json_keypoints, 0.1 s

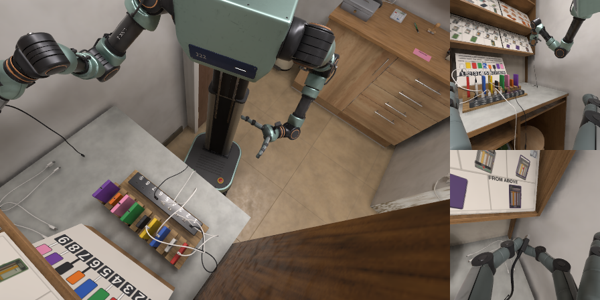R 528 -506 1356, 51 -72 -46, -66 -68 33, 48, tips 0 -12 146, 12 104 128, -12 3 143. L 166 170 1047, 56 -80 20, -81 -58 -5, 126, tips 0 96 132, 12 -103 128, -12 -103 128. Base. Camera 666 128 1848, -44 -3 -90, -32 94 12
{"right": {"points": [466.1, -418.7, 1411.0, 550.3, -482.6, 1344.8, 505.3, -528.7, 1367.3], "thumb": [0.0, -11.8, 145.8], "index": [11.5, 103.6, 128.2], "middle": [-11.5, 3.5, 142.5]}, "left": {"points": [98.4, 266.1, 1023.1, 106.1, 127.3, 1043.7, 225.0, 211.8, 1050.5], "thumb": [0.0, 96.1, 132.4], "index": [11.5, -103.3, 128.0], "middle": [-11.5, -103.3, 128.0]}, "base": [0.0, 0.0, 0.000]}

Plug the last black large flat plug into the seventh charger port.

{"right": {"points": [466.0, -418.4, 1411.2, 545.3, -487.4, 1347.4, 510.2, -523.4, 1364.9], "thumb": [0.0, 5.6, 137.3], "index": [11.5, 103.6, 128.3], "middle": [-11.5, -15.4, 131.1]}, "left": {"points": [98.3, 266.2, 1023.2, 106.0, 127.5, 1043.7, 225.0, 212.0, 1050.5], "thumb": [0.0, 96.0, 132.5], "index": [11.5, -103.4, 127.9], "middle": [-11.5, -103.4, 127.9]}, "base": [0.1, 0.1, 0.000]}
